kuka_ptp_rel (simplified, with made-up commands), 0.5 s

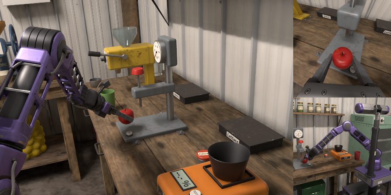R joints -54 45 16 91 90 -44 116, 426 558 79, 74 23 -63, 30 -96 0, 60. Torso joints 120. Camera 201 -511 565, 27 90 -35, 95 -31 -7

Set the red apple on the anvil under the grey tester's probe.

PTP_REL {A1 0.56, A2 2.58, A3 -0.31, A4 -3.24, A5 -0.18, A6 0.71, A7 -1.26}
GRIP(50.9)
